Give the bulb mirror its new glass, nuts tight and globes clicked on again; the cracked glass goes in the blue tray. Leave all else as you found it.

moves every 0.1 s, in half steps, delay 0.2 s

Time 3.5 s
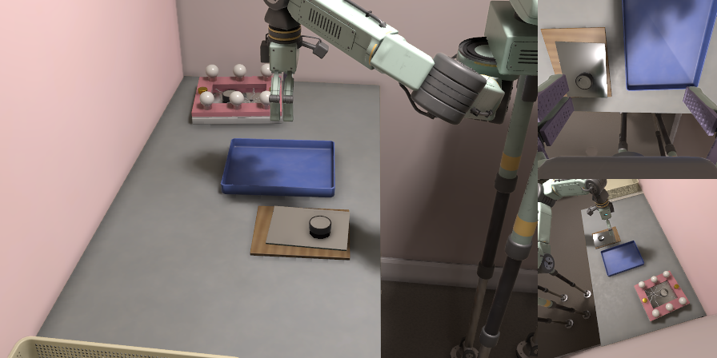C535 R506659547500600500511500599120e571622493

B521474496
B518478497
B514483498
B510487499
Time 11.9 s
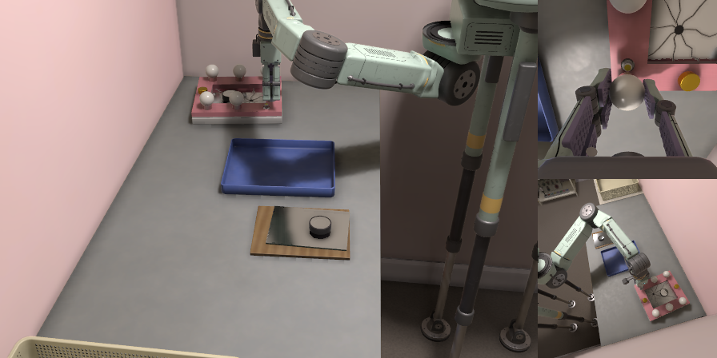C535 R504694628499600500500500600036e527632539

R575548496e503510490
R552552498e496518496
R528548498e494518500
R510536501
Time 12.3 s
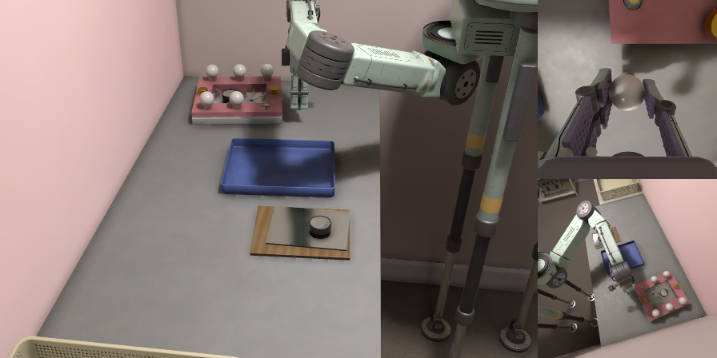C535 R521702627499600500500500600036e528634537

R500522500
R498512500500500500516
hold
R500502500
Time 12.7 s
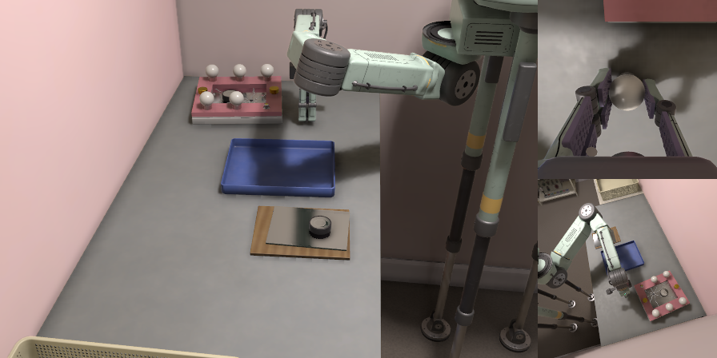C535 R524709627500600500500500600036e526636537

hold
hold
hold
hold
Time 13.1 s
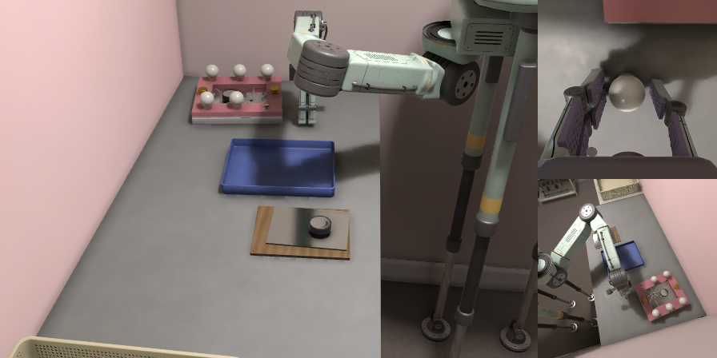C535 R524709627500600500500500600052e526636537

hold
R500480500
R498460502
R491442513
R481436531e486494527
R467442556e468508554
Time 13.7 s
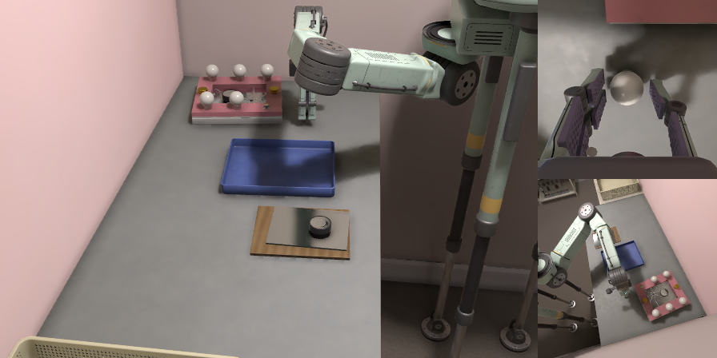C535 R523704627500600500500500600052e527633538

R454458577
R447466588
R445472590
R442476592
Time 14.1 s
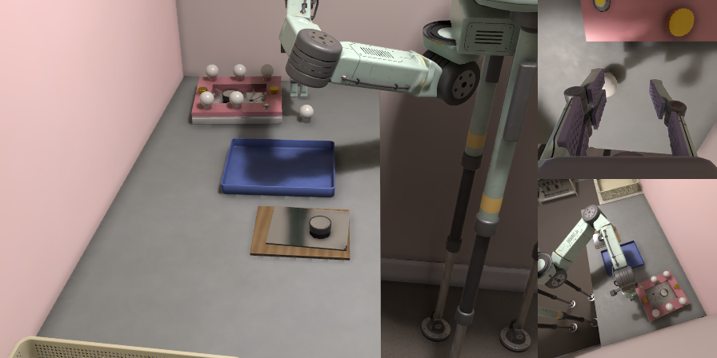C535 R515692640500600500500500600052e520634552

R442480592e482494595
R447484586e489494589
R454490577e491500582
R463502557
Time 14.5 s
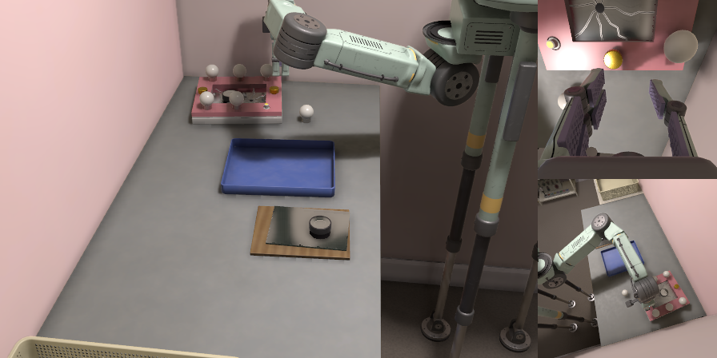C535 R505687657501600500500500600052e516633568

R477510536
R486508519
R496504506
hold
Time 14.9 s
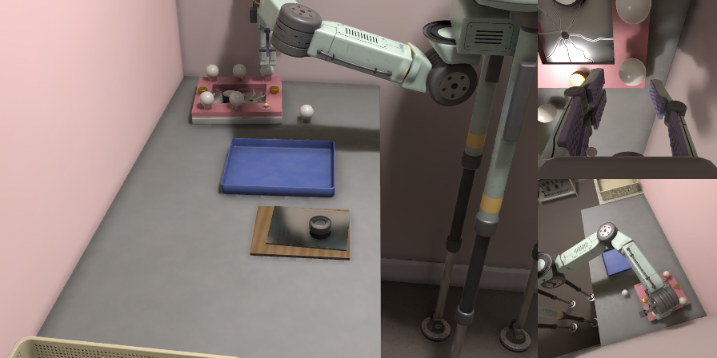C535 R497687671501600500500500600052e515634583

hold
R500520500
R500540502
R500550500
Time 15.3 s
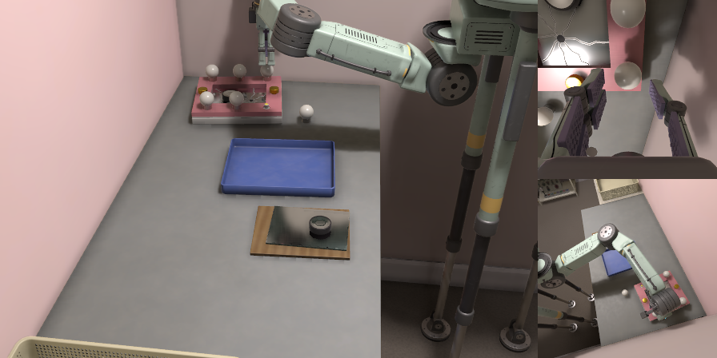C535 R497687671500600500500500600052e515635583

R500544500e496516498
R500532500
R500518500
R500508500
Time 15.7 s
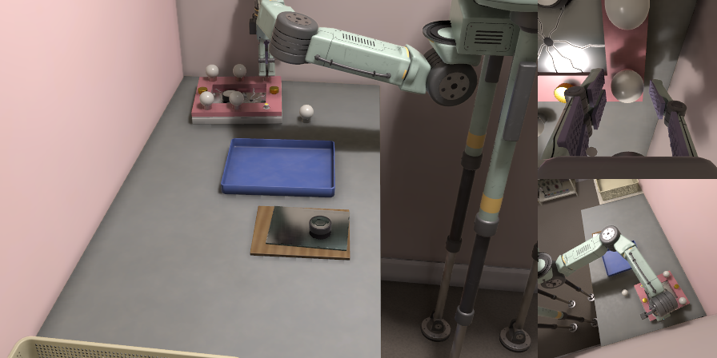C535 R497698671500600500500500600052e513639582

hold
hold
R500500500500500500477
hold
hold
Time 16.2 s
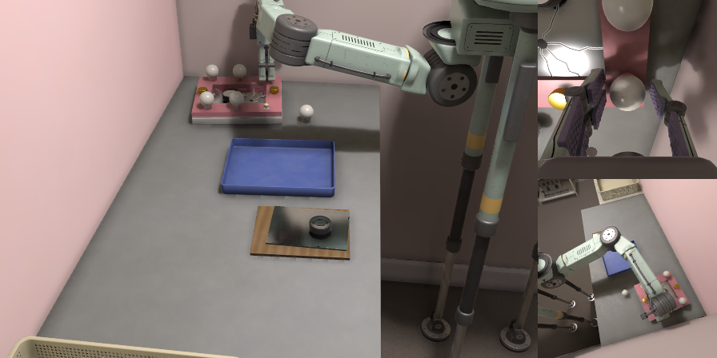C535 R497699671500600500500500600052e513640582

hold
hold
hold
hold
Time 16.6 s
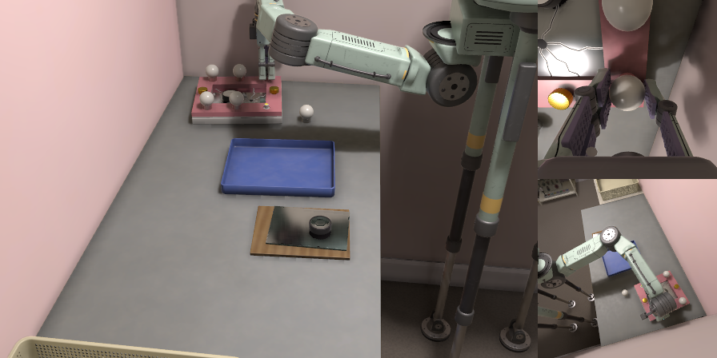C535 R497699671500600500500500600037e513640582

hold
R500500498500500500490
hold
R500498500
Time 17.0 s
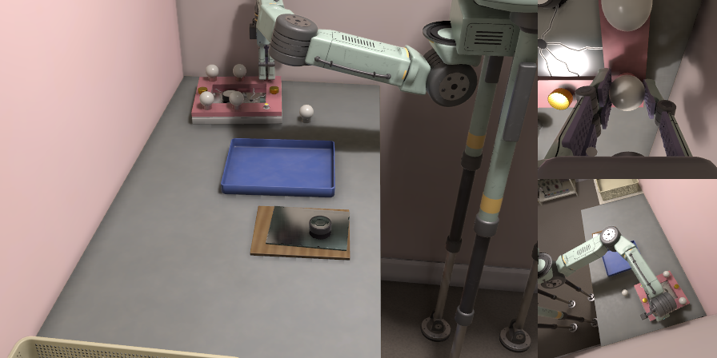C535 R496699671500600500500500600036e513640582

R500492500
R500486500
R500480498
R500482498
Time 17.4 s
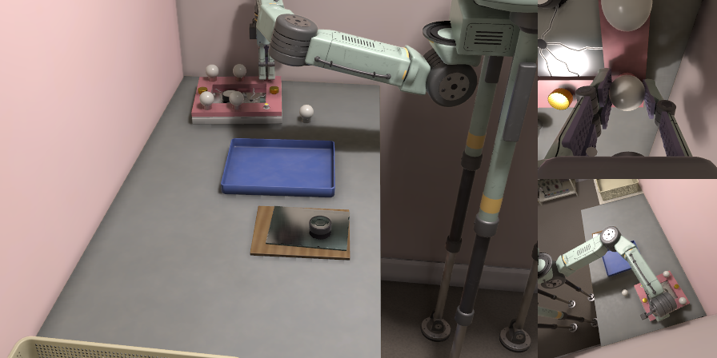C535 R496699671500600500500500600036e513640582

hold
hold
hold
R510488499
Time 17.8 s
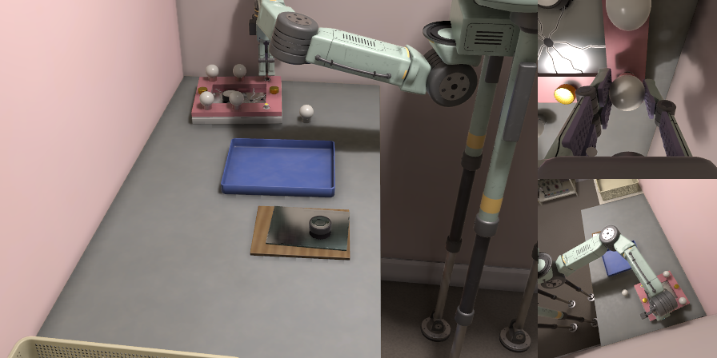C535 R496696671500600500500500600036e514639582

R523478494
R547486486e506480480
R572504480e504486472
R586522475e503496468
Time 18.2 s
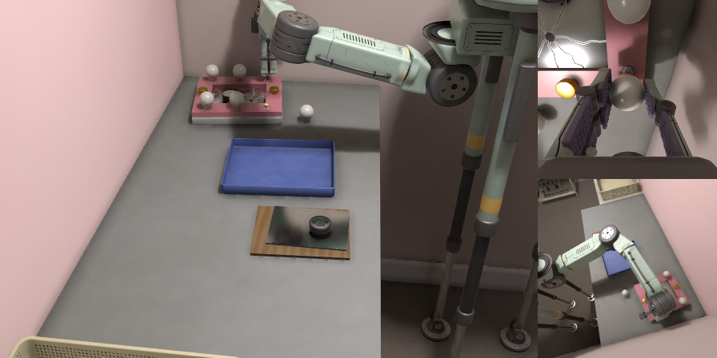C535 R500693670500600500500500600036e514636580

R588534475e500504472
R574548478e499508482
R553554484e497516492
R529548492
